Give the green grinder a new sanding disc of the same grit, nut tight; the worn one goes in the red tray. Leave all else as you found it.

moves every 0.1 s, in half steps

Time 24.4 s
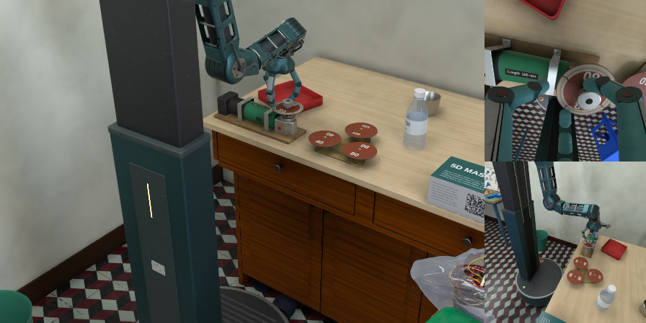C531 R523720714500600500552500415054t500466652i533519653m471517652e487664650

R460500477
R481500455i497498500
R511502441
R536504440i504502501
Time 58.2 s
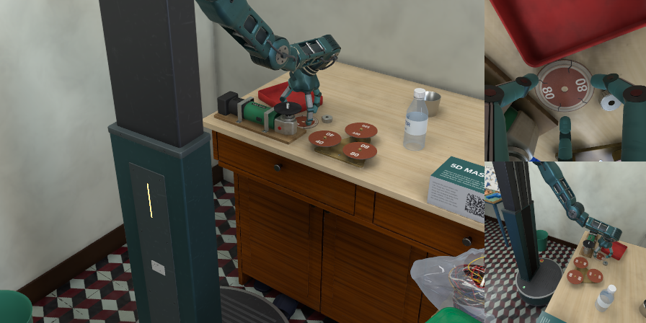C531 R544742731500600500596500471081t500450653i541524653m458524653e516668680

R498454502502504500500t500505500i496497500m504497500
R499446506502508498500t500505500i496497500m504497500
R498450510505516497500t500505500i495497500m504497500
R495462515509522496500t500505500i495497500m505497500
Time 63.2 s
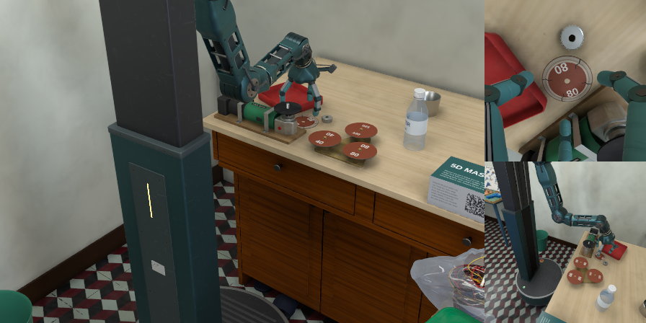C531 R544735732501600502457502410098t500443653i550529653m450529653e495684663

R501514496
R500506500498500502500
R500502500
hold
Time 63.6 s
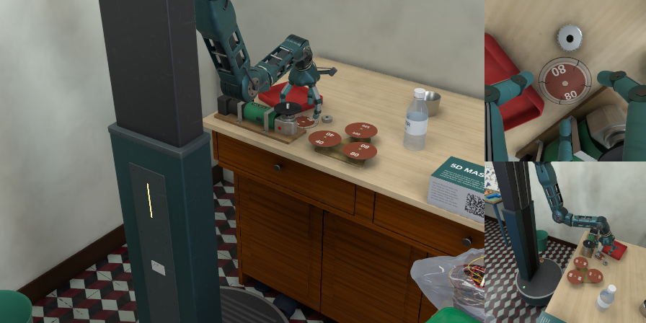C531 R544738731500600500458500409098t500443653i550529653m450529653e496684663

hold
R498516500
R498532500
R498536500
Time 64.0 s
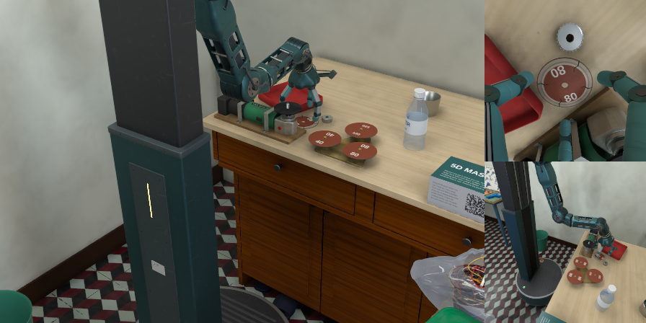C531 R544741731500600499458499409098t500443653i550529653m450529653e496684663

R500528500502500500500
R500524500
R500518498
R500510500
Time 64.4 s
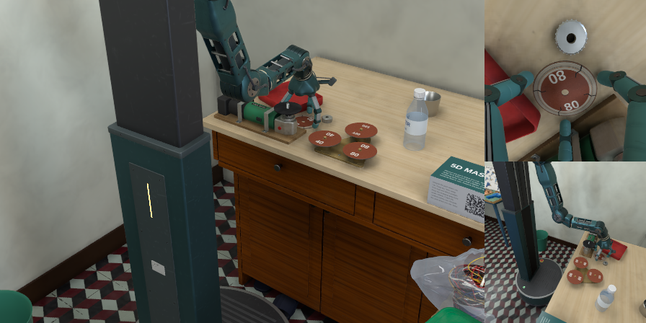C531 R544746731500600500458500409098t500443653i550529653m450529653e496684663

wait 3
Ri499500500
Rt500505500i496498500m504498500
hold
Ri496498500
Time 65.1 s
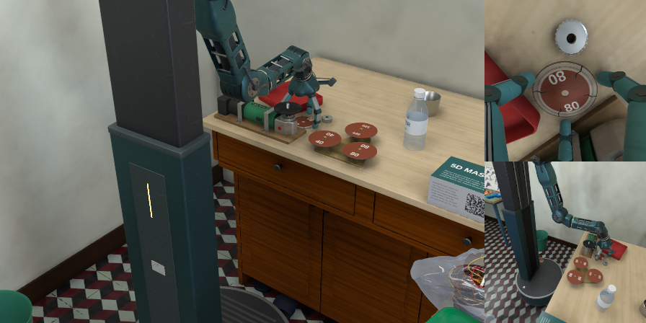C531 R544746731500600500458500409093t500446653i548528652m452528653e496684663

Rt500504500i496498500m504498500
Rt500504500i496497500m504498500
Rt500504500i496497500m504498500
Rt500505500i496497500m504498500
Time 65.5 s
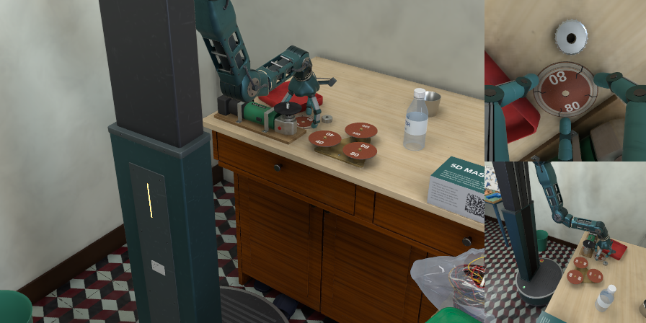C531 R544746731500600500458500409085t500451653i545526652m455526653e496684663

Rt500505500i496497500m504498500
Rt500505500i496497500m504498500
Rt500505500i496498500m504497500
Rt500505500i499500500m501500500
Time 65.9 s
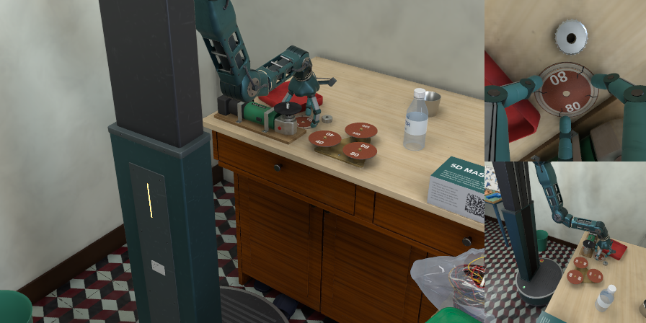C531 R544746731500600500458500409077t500456653i542524652m458524653e496684663

Rt500505500
Rt500503499i497498499m503498499
Rt500504499i495497499m505497499
Rt500503499
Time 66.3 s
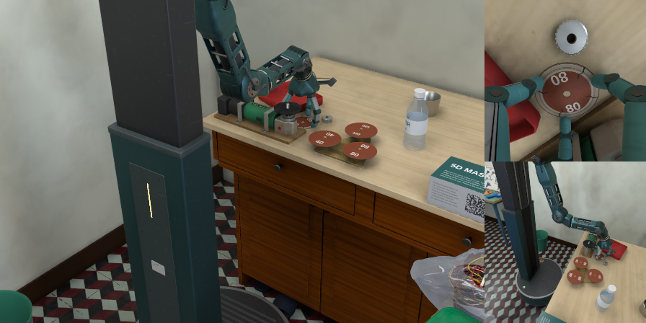C531 R544746731500600500458500409077t500458653i542524652m457525652e496684663

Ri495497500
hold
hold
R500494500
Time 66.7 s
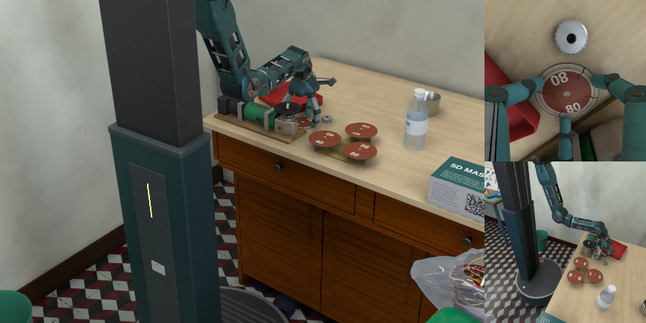C531 R544746731500600500458500409077t500458653i542524652m458525652e496684663

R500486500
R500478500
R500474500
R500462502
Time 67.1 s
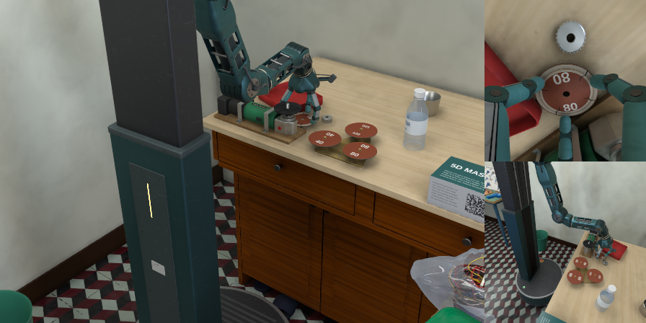C531 R544742731500600500458500409071t500460652i539523652m461523652e495684663

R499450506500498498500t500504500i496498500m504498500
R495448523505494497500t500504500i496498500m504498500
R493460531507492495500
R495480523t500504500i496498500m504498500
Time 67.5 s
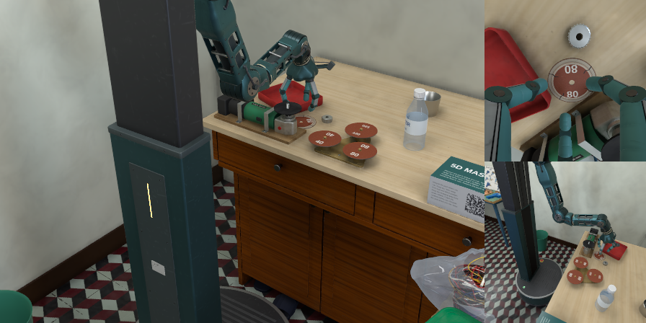C531 R543733735502600503461503408062t500464652i535520652m465520652e495683664

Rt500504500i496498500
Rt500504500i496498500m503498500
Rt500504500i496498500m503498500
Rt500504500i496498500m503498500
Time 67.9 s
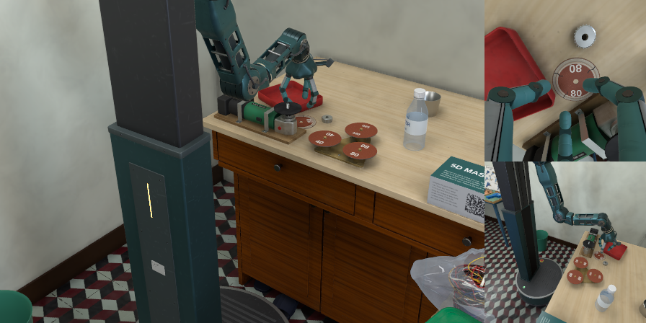C531 R542732736502600504461504408053t500468652i531518652m468518652e495683665

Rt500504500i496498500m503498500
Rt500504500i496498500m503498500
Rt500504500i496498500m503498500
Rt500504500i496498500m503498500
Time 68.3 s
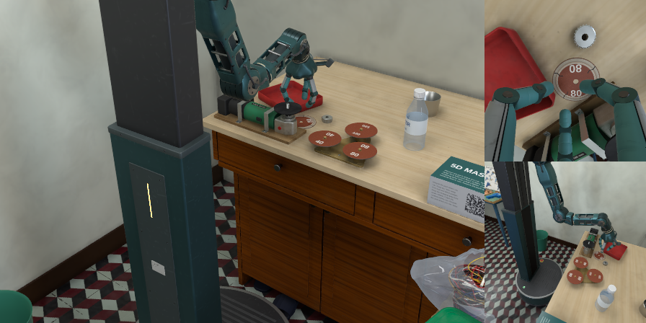C531 R542732736502600504461504408043t500473652i527515652m472516652e495683665

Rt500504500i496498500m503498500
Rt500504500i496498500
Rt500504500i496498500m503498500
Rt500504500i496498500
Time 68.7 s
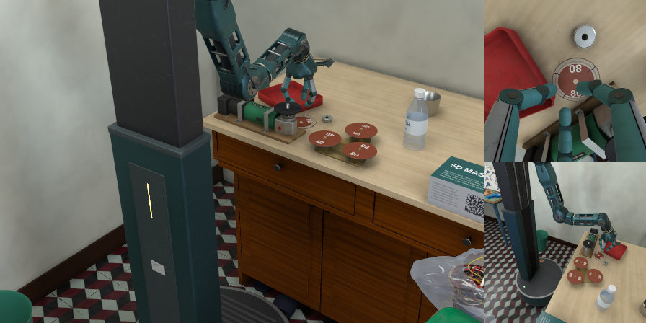C531 R542732736502600504461504408035t500478652i523513652m475515652e495683665

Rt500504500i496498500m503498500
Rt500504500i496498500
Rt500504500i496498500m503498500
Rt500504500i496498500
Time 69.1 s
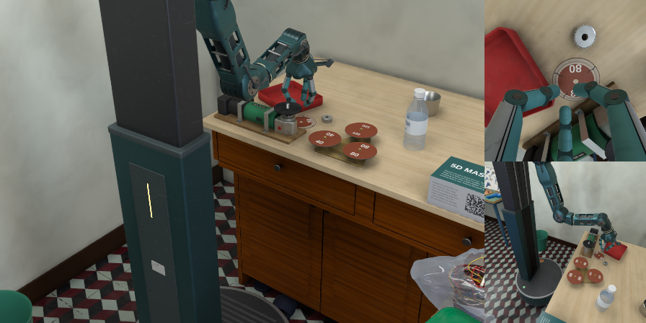C531 R542732736502600504461504408026t500483652i518511652m478513652e495683665

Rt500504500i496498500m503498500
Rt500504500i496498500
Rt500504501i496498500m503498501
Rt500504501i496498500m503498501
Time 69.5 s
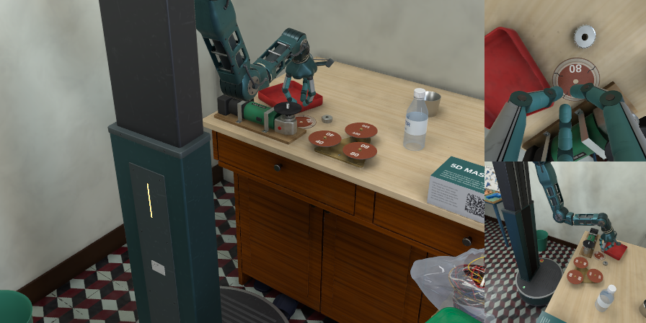C531 R542732736502600504461504408018t500487652i515508652m480511652e495683665

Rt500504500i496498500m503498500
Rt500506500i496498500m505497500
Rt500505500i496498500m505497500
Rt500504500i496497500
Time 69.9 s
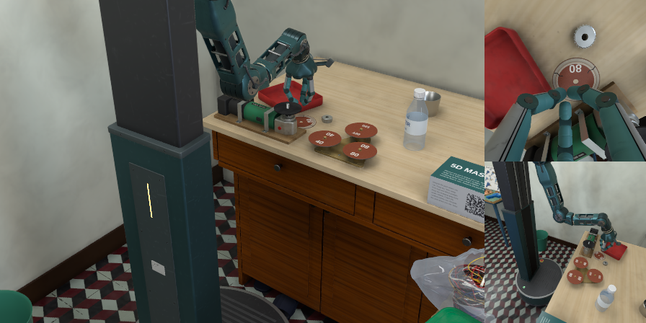C531 R542732736502600504461504408007t500494653i510506653m485509653e495683665

Rt500494500i501501500m504498500
Rt500487500i506504500m498501500
Rt500483499i511507499m492504499
Rt500481500i515509500m487508500
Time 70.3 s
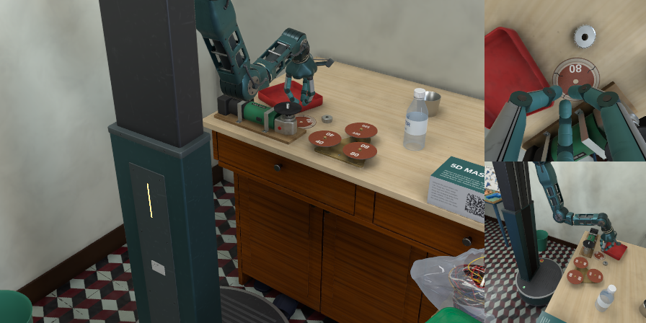C531 R542732736502600504461504408016t500483653i514508653m485508652e495683665

Rt500482500i517510500m484509500
Rt500482500i517510500m483510500
Rt500482500i517510500m483510500
Rt500482500i517510500m483510500
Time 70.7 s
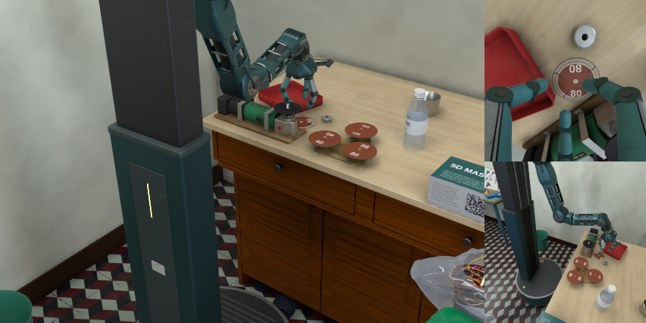C531 R542732736502600504461504408060t500461653i533519653m467519652e495683665

Rt500482500i517510500m483510500
Ri512507500m488507500
hold
hold
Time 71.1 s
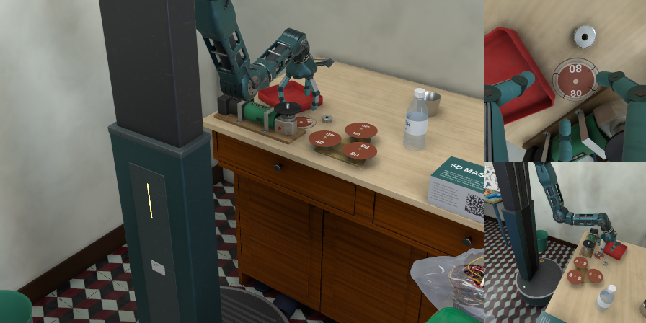C531 R542732736502600504461504408095t500444653i548528653m452528653e495683665

hold
R498502498500502500500
R499506496498504500500
R500510492498506502500
R500512490498506502500
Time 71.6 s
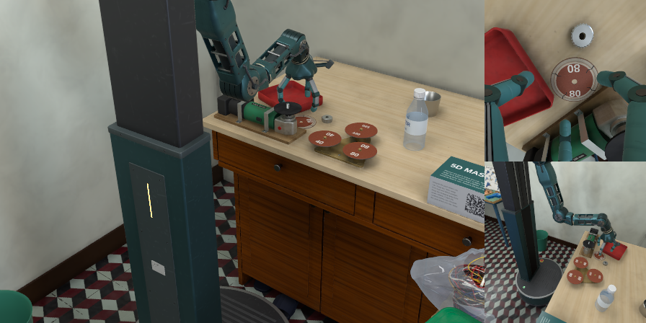C531 R542733735502600503460504409097t500443653i550529653m450529652e495683664

R499512487497508503500
R499512487498508502500
R499512487498508502500
R498512489498506502500
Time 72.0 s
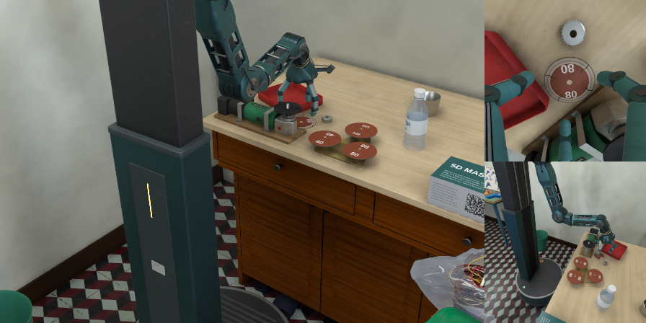C531 R542736732501600501454501411097t500443653i550529653m450529652e494684663

R500508492498504502500
R501506494
R500504498500502500500
hold
